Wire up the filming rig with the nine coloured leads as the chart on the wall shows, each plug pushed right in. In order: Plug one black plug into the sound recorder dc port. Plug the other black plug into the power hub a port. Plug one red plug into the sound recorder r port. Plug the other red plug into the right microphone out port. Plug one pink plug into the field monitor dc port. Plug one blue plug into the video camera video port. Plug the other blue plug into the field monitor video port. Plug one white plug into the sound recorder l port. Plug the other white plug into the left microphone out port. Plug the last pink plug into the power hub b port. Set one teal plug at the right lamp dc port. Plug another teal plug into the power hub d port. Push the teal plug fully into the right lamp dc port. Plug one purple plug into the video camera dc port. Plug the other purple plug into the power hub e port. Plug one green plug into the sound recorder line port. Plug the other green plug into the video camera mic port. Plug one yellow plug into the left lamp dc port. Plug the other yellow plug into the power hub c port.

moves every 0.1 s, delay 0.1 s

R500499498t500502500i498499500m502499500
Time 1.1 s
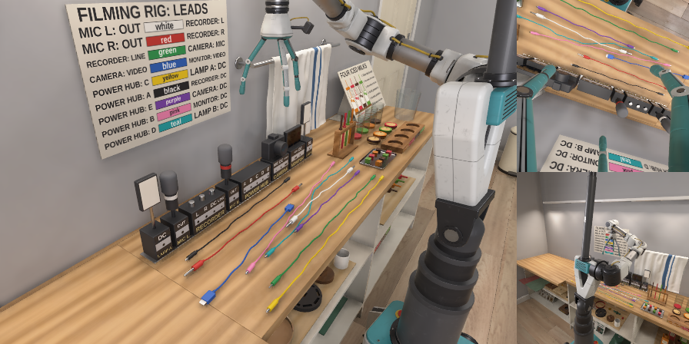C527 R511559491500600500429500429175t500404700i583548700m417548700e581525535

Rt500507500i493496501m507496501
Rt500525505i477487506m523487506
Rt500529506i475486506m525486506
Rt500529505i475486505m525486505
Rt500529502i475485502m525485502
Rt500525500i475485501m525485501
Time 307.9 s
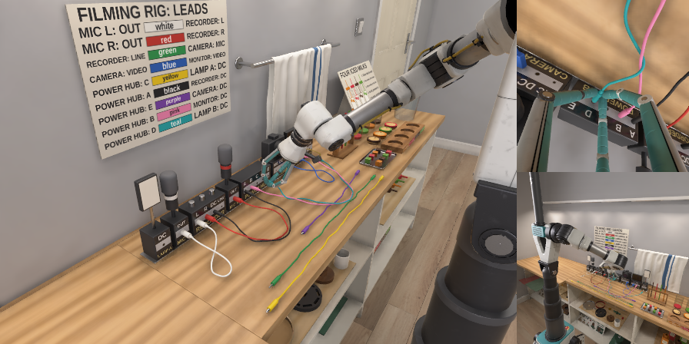C527 R507636502458586530441500419004t500483698i504502700m497502699e621540489

hold
Rt500522492i468482482m531483483
R497497501t500529488i460478475m538478476
R496497502i459478474m538478475
R494497503m538478475
R493496504i459477474
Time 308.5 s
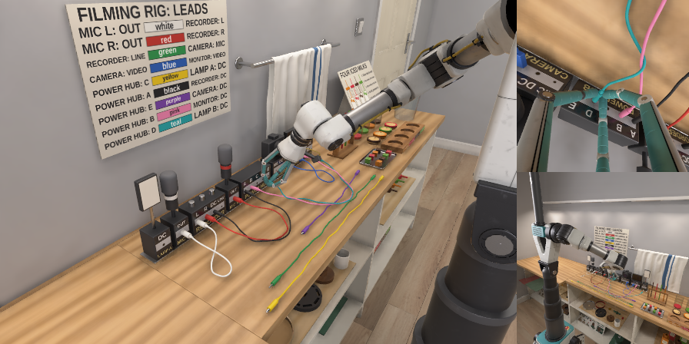C527 R507636502458586530441500419003t500485697i504502700m498502699e621540489

R493496504
R493495504
R493496503
hold
R494497501
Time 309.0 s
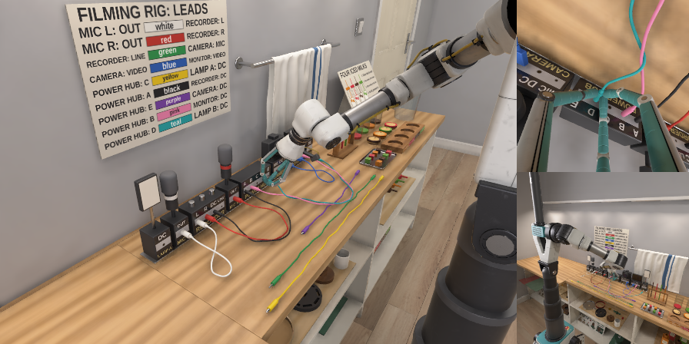C527 R506635504459586530441500420003t500485697i506501700m499502698e620540489

hold
hold
R496497500t500525490i461480477m533480479
R497498500t500520493i467483482m527483484
R499498499t500516495i471485485m523485487
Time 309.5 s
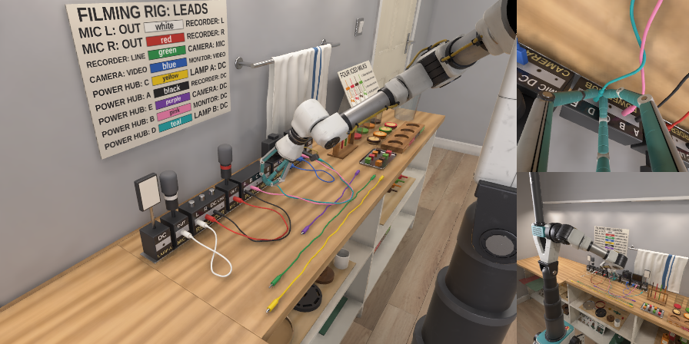C527 R506635504459586530441500420003t500485697i506501700m499502698e620540489

R500499499t500514496i474487487m520487489
R501499499t500512497i477488489m518488491
R501499499t500511497i478489490m517489492
Rt500510497i480490491m516490492
Rt500509497m515490492
Ri481491491m515491492
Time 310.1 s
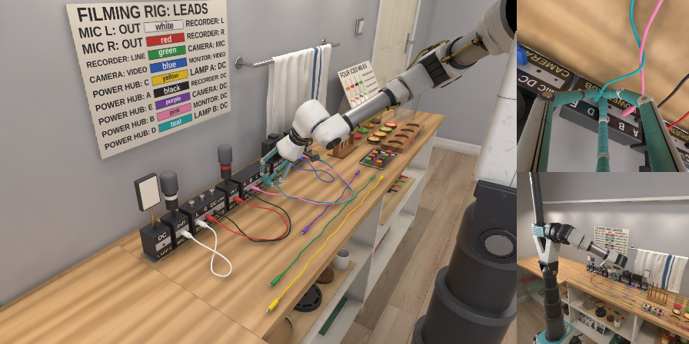C527 R506635503458586530441499419004t500484698i506502700m498502699e621540489

Rt500509498i482491492m514491493
Rt500508498
Rt500496500i500501499m497501500
Rt500497499
hold
Rt500497499m499500500
Rt500498500i498499499m499499500
Rt500499501i497499499
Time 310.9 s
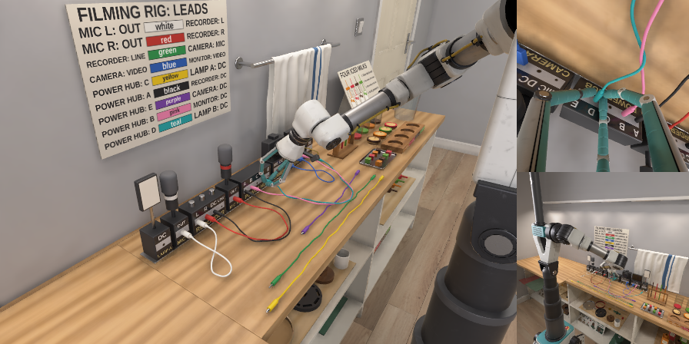C527 R506636504458586530441499419010t500480697i507504700m495504699e621540489

Rm499498500
Ri496498499
Ri496497498m500497500
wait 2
R501496497
R503492496
R506484493
R511478491t500499500i502501501m502502499
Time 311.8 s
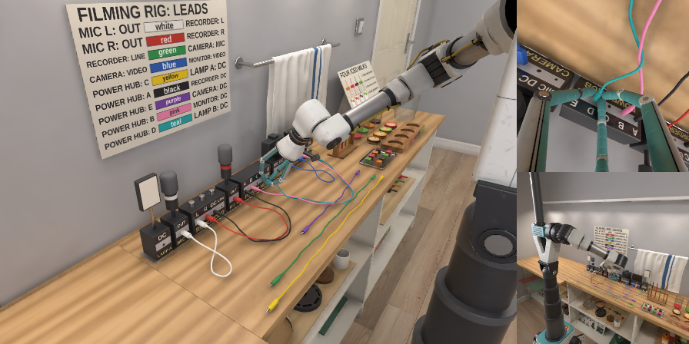C527 R506634503458586530441500419009t500479698i504502698m493501700e622539490

R518475489t500498501m502502500
R526477491499500499500
R534483503497501496500t500498501
R539489520495502493500
R540494539493503491500
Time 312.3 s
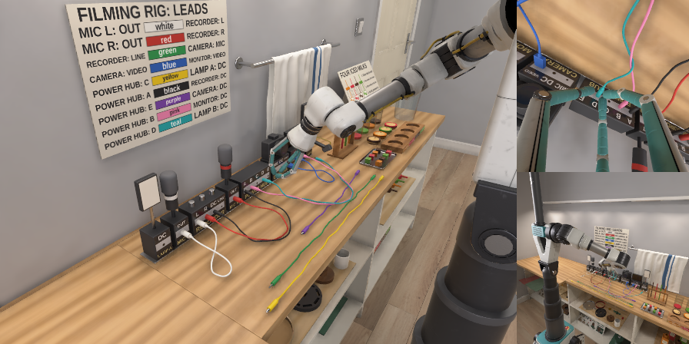C527 R517625501461587529440500420012t500477699i506503700m494503700e632531492

R541498553492504490500
R542500561492505490500
R542501563491505490500
R542500564491505490500e498483505
R542500564491504489500
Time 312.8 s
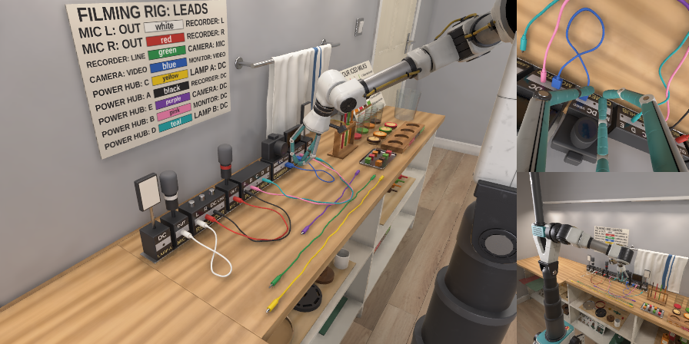C527 R537626526476595519435499424012t500476699i506503700m494503700e638521494

R542501563492504489500
R539503560492504490500
R531508554493504492500
R521512548494503494500
R512514536496502495500
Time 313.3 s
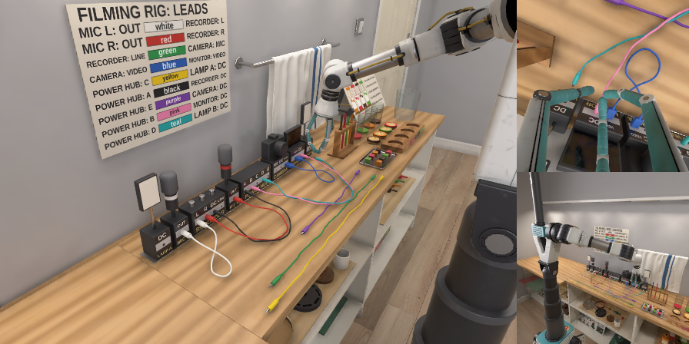C527 R555629554491599507430498428012t500476699i506503700m494503700e628522495

R506512525
R504506512
hold
hold
hold
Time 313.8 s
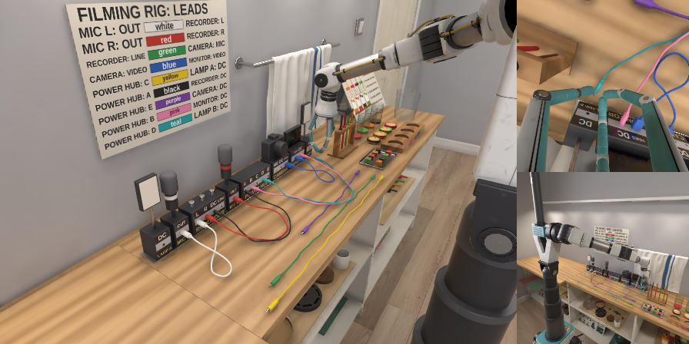C527 R558633563494600504429499429012t500476699i506503700m494503700e620525495

R500499499
hold
hold
R500503497500500499500
R500509496499500498500
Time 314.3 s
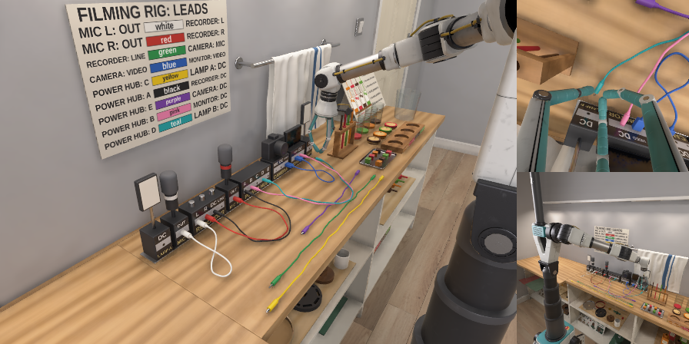C527 R558633563494600505429499429012t500476699i506503700m494503700e619525495

R500515496498500497500
R499519497
R500518497499500498500
R501516497
R501511498
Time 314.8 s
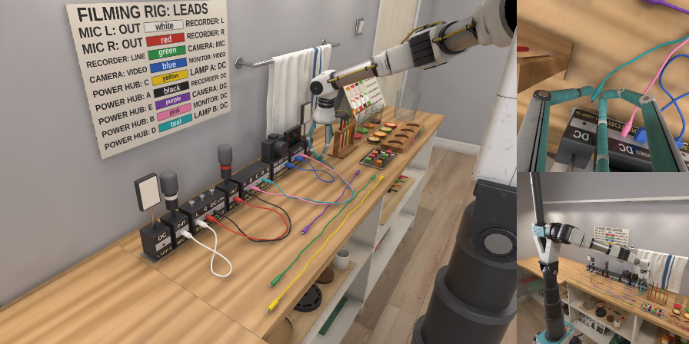C527 R558641562497600502429500429012t500476699i506503700m494503700e613529494

R501507498
R500503498
hold
hold
Rt500499500m499501500
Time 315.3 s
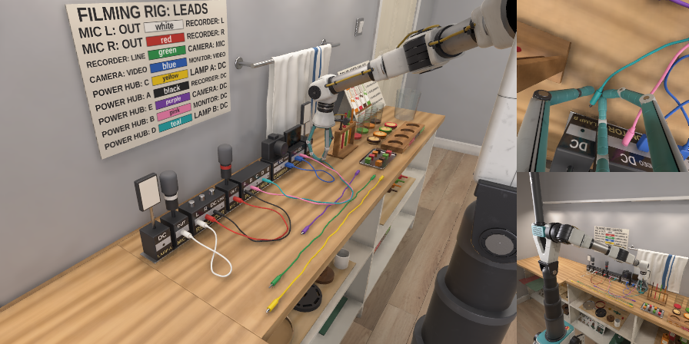C527 R558644562498600502429500429012t500476699i506503699m495502699e610531493

hold
Rt500502500i498500500m502499500
Rt500504501i496499501m503499501
hold
Rt500505500m503499500
Rt500506500
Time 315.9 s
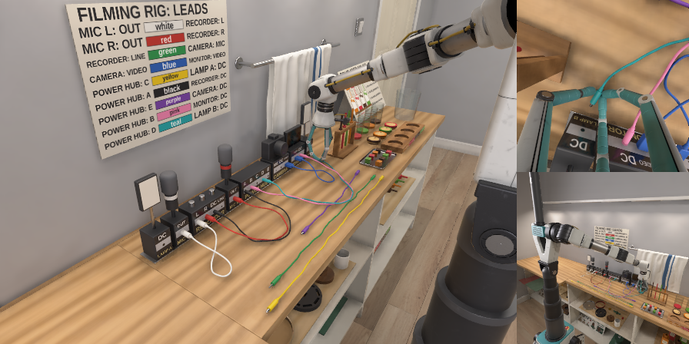C527 R558644562498600502429500429008t500480700i505502700m495502700e610531493

Rt500502499i497499499
Rt500508497i489495495m511494495
R501499497t500513495i482490491m518490491
R501494497t500517494i478488489m523487489
R502484497e507490504
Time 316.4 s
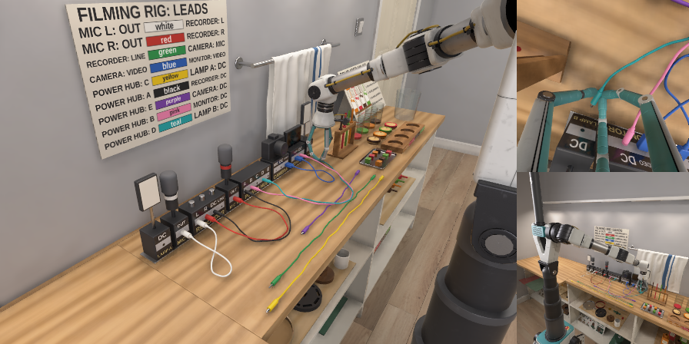C527 R558644562498600502429500429004t500483699i504501699m496501699e610531493

R501473498
R500470498
R500474498m521488489
R500484498
hold
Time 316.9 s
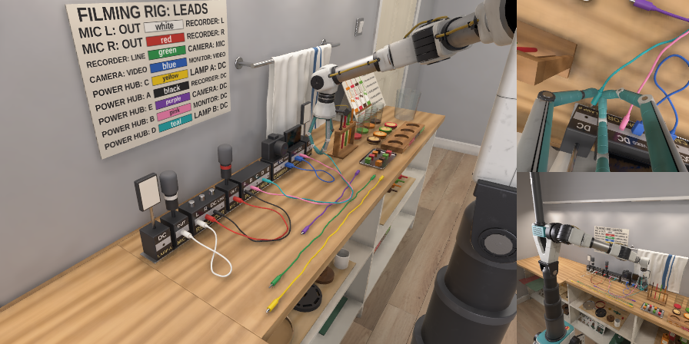C527 R558634562498600502429500429004t500483698i504501699m497501699e616525495

hold
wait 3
R501497497
hold
R501497497
hold
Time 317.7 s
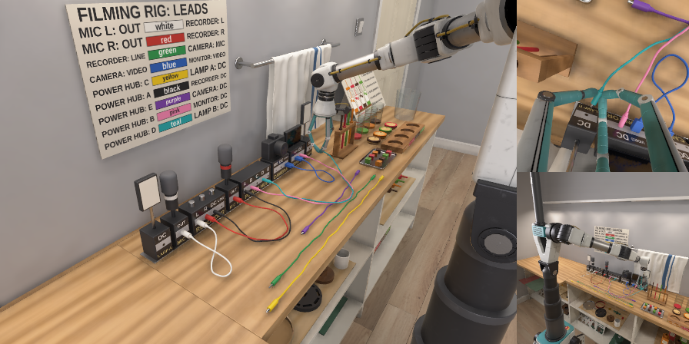C527 R558633562498600502429500429004t500483698i504501699m497501699e616525495

hold
R504498498505498504500
R507499497509495509500
R511500496514491515500
R510501496515490519500
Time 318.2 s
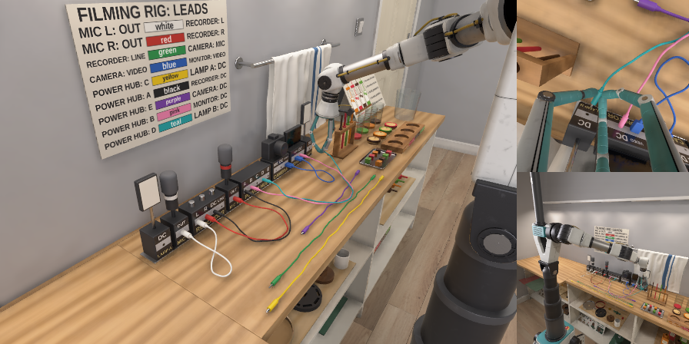C527 R560634562489599511433501426004t500483698i504501699m497501699e629523495

R502504499512492515500
R494507502507495510500
R489508504
R491507505
R495503502
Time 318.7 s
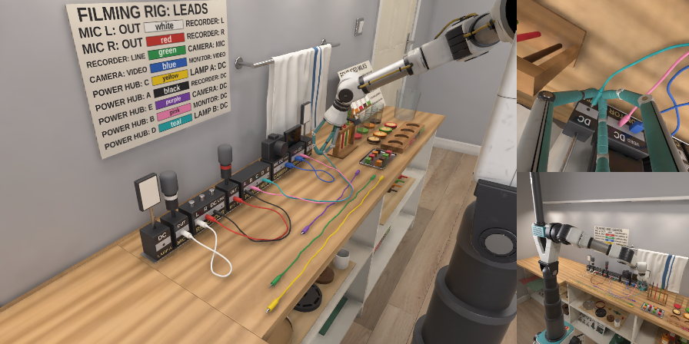C527 R557637564473594520439500421004t500483698i504501699m497501699e636524493

hold
hold
R498499499501500500500
R497499500
R496499502501499501500
R495499503
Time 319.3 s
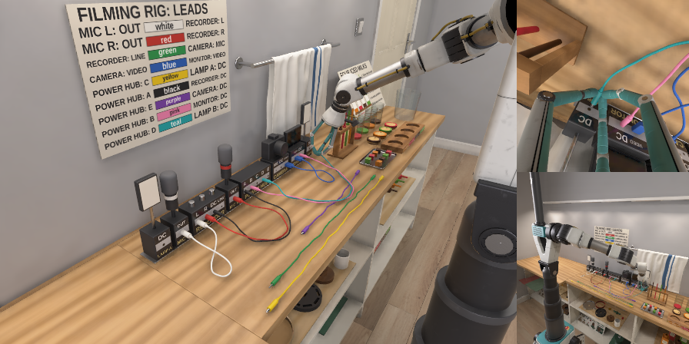C527 R556637565473594521439500421004t500483698i504501699m497501699e635525493

R496499502
R496499501
R498498500
R498498500
hold
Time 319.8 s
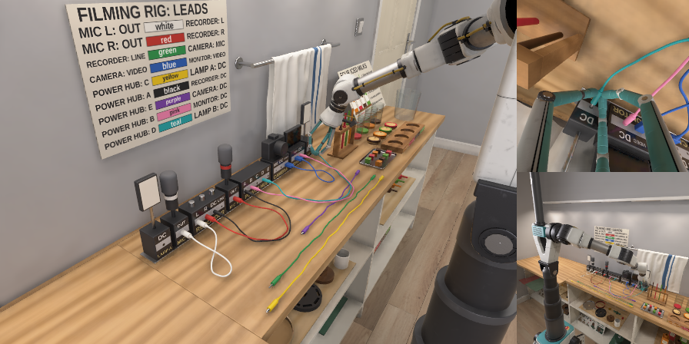C527 R554638567472594521440500420004t500483698i504501699m497501699e633526493

hold
hold
R499497498
R499496498500499499500
R499495499
